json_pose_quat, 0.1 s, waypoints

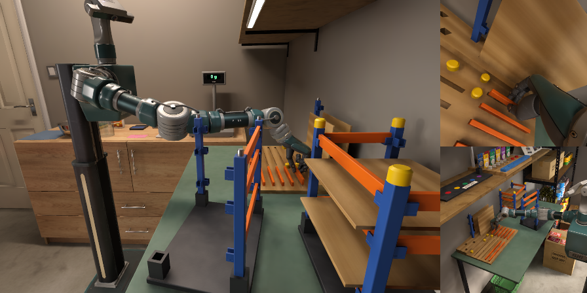R 791 -158 41, 2 0 -100, 100 1 2, 3, tips 15 37 124, 24 55 125, 6 55 125, -10 41 58, -21 40 52. Base. Camera 569 -986 400, -7 95 -31, 100 7 -2
{"arm": {"position": [0.791, -0.158, 0.041], "rotation": [0.009, 0.704, 0.710, 0.008], "gripper": 0.003, "thumb": [0.015, 0.037, 0.124], "index": [0.024, 0.055, 0.125], "middle": [0.006, 0.055, 0.125], "ring": [-0.010, 0.041, 0.058], "little": [-0.021, 0.040, 0.052]}, "base": [0.000, 0.000, 0.000]}

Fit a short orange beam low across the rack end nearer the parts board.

{"arm": {"position": [0.779, -0.167, 0.097], "rotation": [0.005, 0.704, 0.710, 0.004], "gripper": 0.000, "thumb": [0.018, 0.056, 0.117], "index": [0.022, 0.046, 0.122], "middle": [0.006, 0.047, 0.120], "ring": [-0.010, 0.042, 0.056], "little": [-0.022, 0.041, 0.051]}}
